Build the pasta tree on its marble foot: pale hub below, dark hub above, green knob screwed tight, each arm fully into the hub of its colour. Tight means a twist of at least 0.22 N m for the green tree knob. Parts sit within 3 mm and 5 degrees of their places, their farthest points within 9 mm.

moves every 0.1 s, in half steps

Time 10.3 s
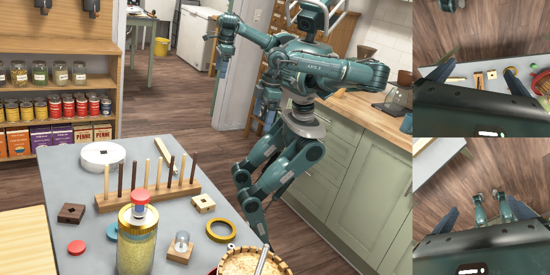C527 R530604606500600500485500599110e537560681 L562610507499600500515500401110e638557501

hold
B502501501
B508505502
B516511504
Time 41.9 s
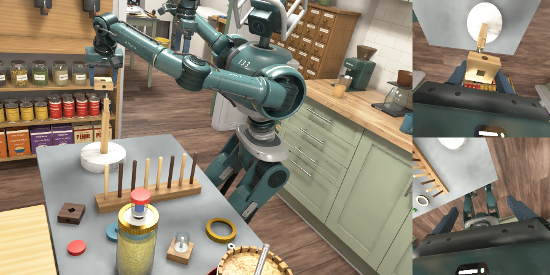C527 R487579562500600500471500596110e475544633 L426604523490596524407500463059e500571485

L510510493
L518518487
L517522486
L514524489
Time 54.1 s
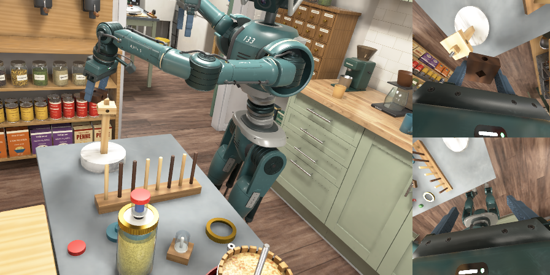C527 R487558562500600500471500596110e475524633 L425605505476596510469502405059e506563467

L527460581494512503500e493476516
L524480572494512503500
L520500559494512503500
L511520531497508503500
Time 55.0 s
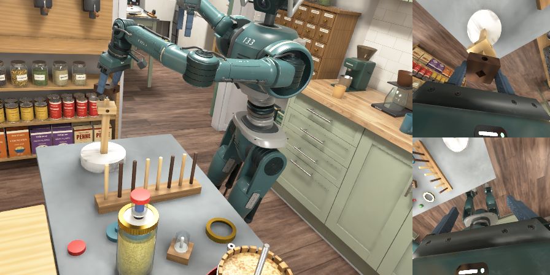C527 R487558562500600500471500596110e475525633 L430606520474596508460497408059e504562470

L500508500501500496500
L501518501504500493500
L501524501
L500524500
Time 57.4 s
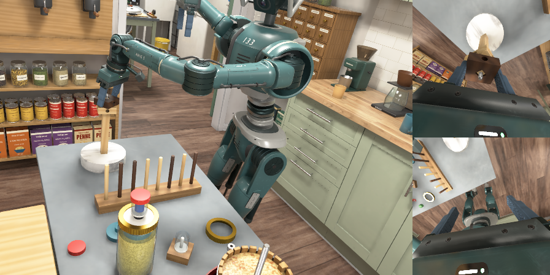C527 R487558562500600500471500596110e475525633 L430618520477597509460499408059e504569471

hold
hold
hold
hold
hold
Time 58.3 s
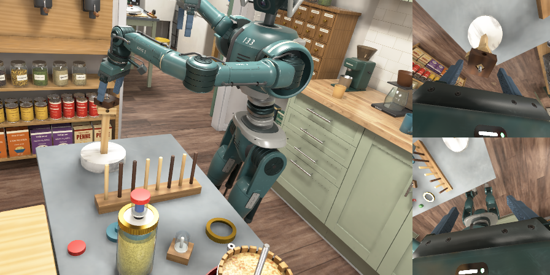C527 R487558562500600500471500596110e475525633 L432610518478597510466502406078e505566470

L552484453506474494500
L571502438506474494480
L579512429504474493500e561504422
L581518428504476493500
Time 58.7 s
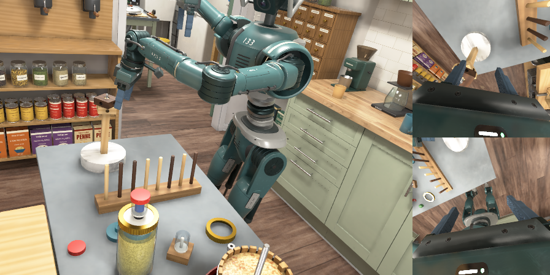C527 R487559561500600500471500596110e476525633 L446611506480598509483506402066e515566455

L579524432504478493500
L581528431503478492500
L578530431501478493500
L578532431501476493500
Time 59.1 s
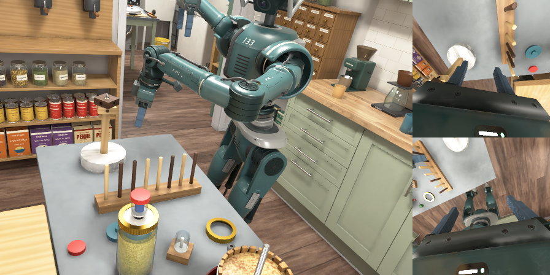C527 R487558561500600500471500596110e476525633 L463616491483598508501508400058e532569441

L579534432503476492500
L578536434503476492500e589500462
L577538435501476493500
L578538434501474493500
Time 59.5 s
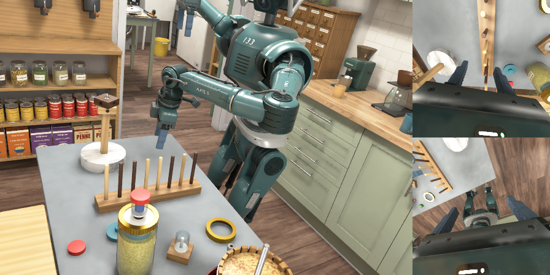C527 R487558562500600500471500596110e475524633 L483625474487599507523510403058e552570432

L578540434500474492500
L578538437500474492500
L579538438500474492500
L581538439500472494500
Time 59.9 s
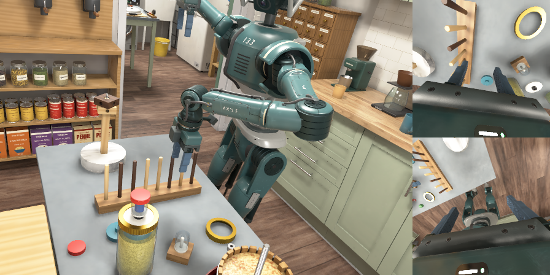C527 R487558562500600500471500596110e475525633 L500634459491599505543508410058e572570429

L582538438500472494500
L582536441500474494500
L585534441499476493500
L586532442499476493500
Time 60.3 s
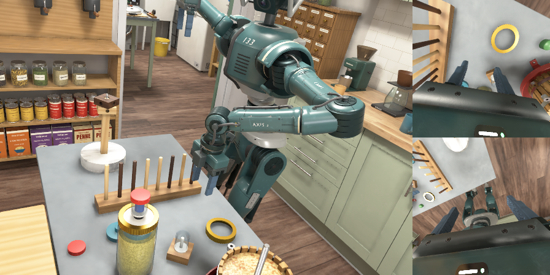C527 R487558562500600500471500596110e475525633 L517641448494600504558507419058e591566431

L586532442500474494500
L588532444500474494500
L586530445499476496500e558480524
L588530444499476496500
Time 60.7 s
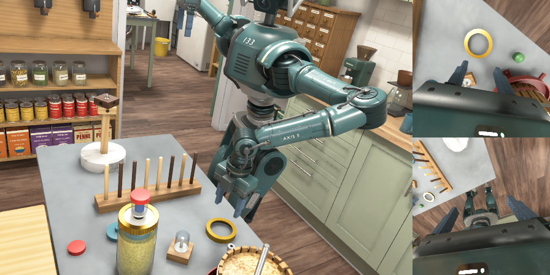C527 R487558562500600500471500596110e475524633 L538649433497600503575504434058e605560436

L588530446499474496500
L589532448499474496500
L585534449499472496500
L579536455499470496500
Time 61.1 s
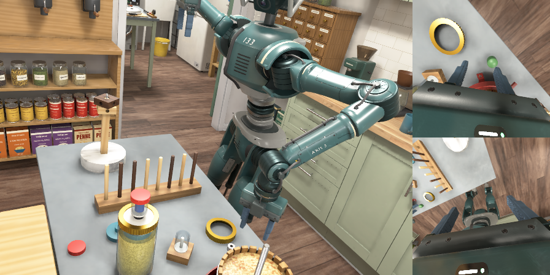C527 R487558562500600500471500596110e475524633 L555656423500600502586501448058e613556441

L558540468499472499500
L533542482499476499500
L514542492499486499500
L504538499
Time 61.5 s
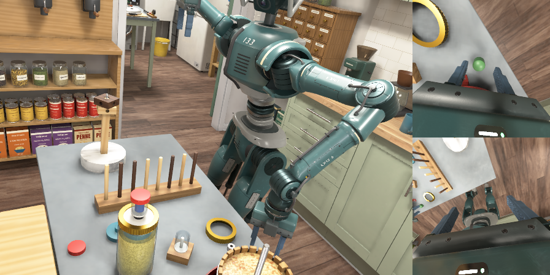C527 R487558562500600500471500596110e475524633 L564666418501600501593500464058e612556440

L500522500
hold
hold
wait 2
L492506491
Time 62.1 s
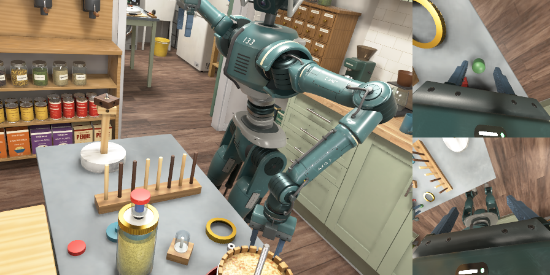C527 R487558562500600500471500596110e475524633 L564668418501600501593500464058e610557439

L486514486499502501500
L489524489
L497532494
L500532500
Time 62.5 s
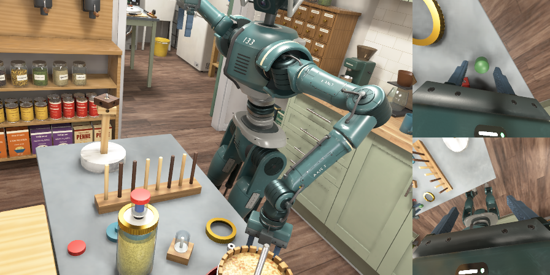C527 R487558562500600500471500596110e475524633 L562673416500600500593500463058e606560436

L500526500
L503516500
hold
L500500500
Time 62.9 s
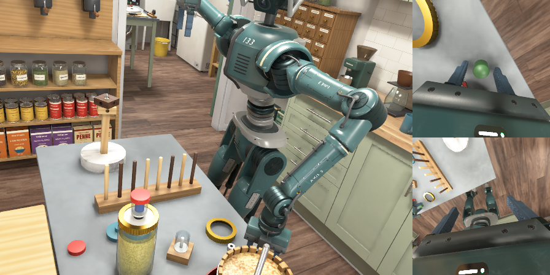C527 R487558561500600500471500596110e475524633 L562677416500600500593500463058e603562435

L499500501500500500460
L500500500500500500460
L500500500500500500460
L500500500500500500460
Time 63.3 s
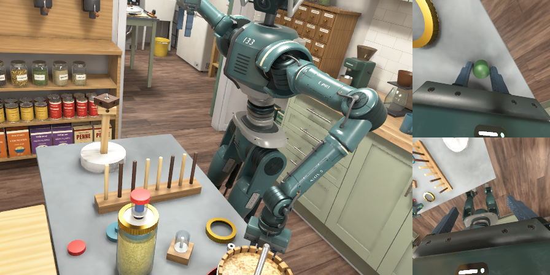C527 R487558562500600500471500596110e475524633 L562677416500600500593500463037e603562435

L500500500500500500463
hold
hold
hold
L500478500
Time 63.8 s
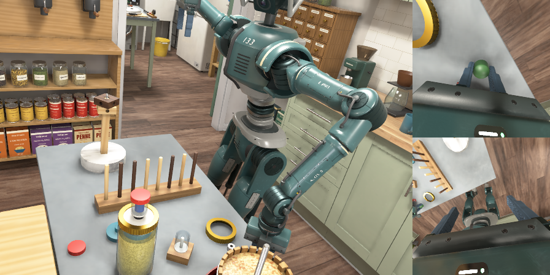C527 R487558562500600500471500596110e475524633 L562677416500600500593500463033e603562435

L497456500e532486516
L490444504501496499500e535486518
L479442513503492497500e525488514
L452448528503490497500e506498503
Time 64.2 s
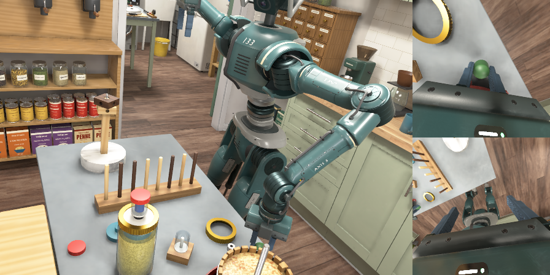C527 R487558562500600500471500596110e476525633 L560665417501600501594500466033e610559439

L425458541503488497500
L412466548501488496500
L411470552501490496500
L412470551501490499500
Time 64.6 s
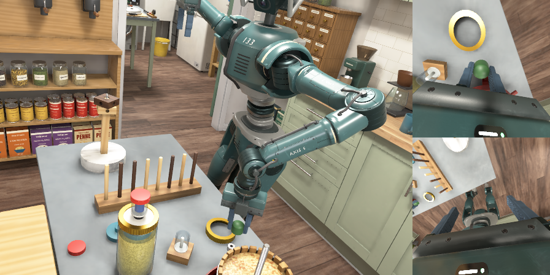C527 R487558562500600500471500596110e475524633 L542657427504600503597497474033e603562435

L412468551500490500500
L414468552500492500500
L411468555500492500500
L414468555501490499500
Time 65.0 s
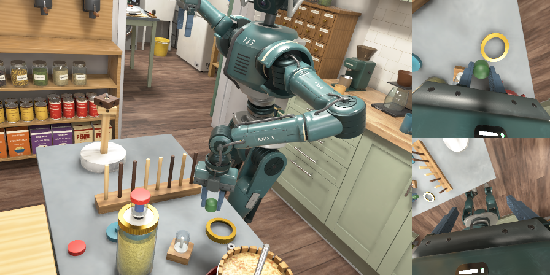C527 R487558562500600500471500596110e475524633 L525650438504600503598497480033e590567431

L415468556500490500500
L415466556500490500500
L418464556500490500500e415512497
L418462556500488503500e412504503
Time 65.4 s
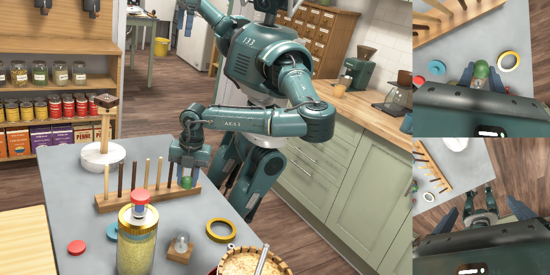C527 R487558562500600500471500596110e475525633 L504641452504600503599496489033e572571429

L418460559500488503500
L421460559499488501500
L422460561499488501500
L422460561500488503500
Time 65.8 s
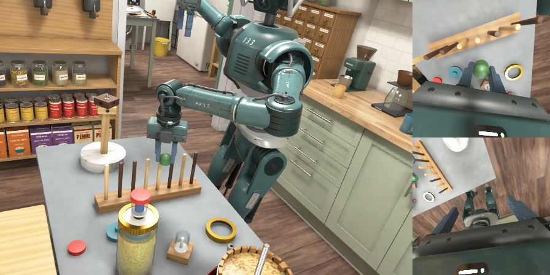C527 R487558561500600500471500596110e475524633 L486632466502600503600498499033e552572432

L424460562500488503500
L425458563499488501500e412484537
L426458565499488501500
L428458566499488501500
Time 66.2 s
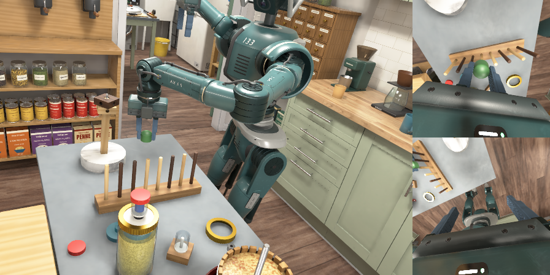C527 R487559561500600500471500596110e476525633 L471624478501600502600498507033e533569440

L429460568500488503500
L428458569500488503500
L429458568499490501500
L431460569497490503500
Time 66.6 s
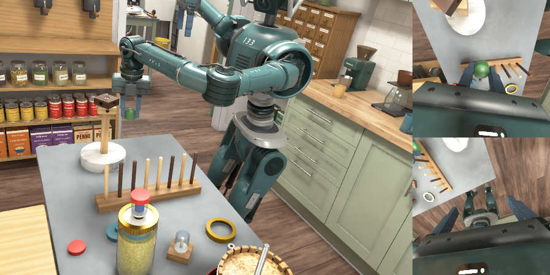C527 R487558561500600500471500596110e476525633 L453614495500600502599499517033e516566454

L431460572497488503500e436474580
L431460572499486504500e443466585
L432462571499486504500e446472593
L435470571497484503500e456480600
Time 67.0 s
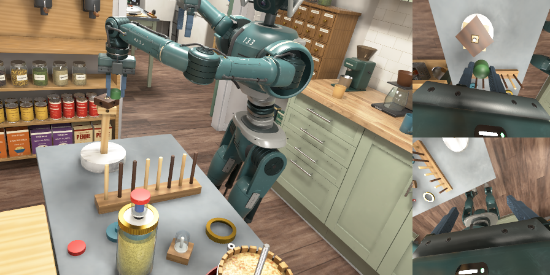C527 R487558562500600500471500596110e475524633 L438605511499600500596501527033e503560473

L443480562496482504500
L465504538496486504500
L489524511
L499524499500498503500
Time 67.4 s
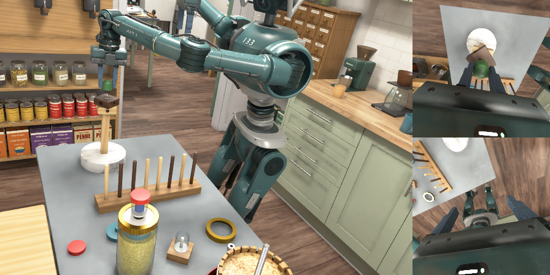C527 R487558562500600500471500596110e476525633 L430604521497600498593503536033e498559487

L500508497501498501500
hold
L500500500
L500502500
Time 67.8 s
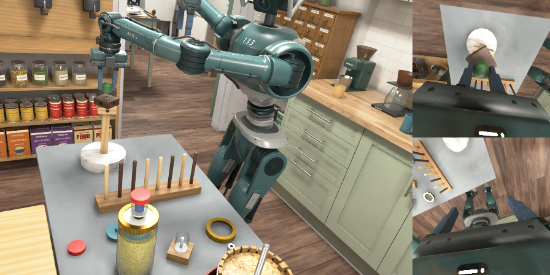C527 R487558562500600500471500596110e476525633 L430606520496600498593504537033e498560486

L501506499501500496500
L503512500504500493500
L503512500
L501512499
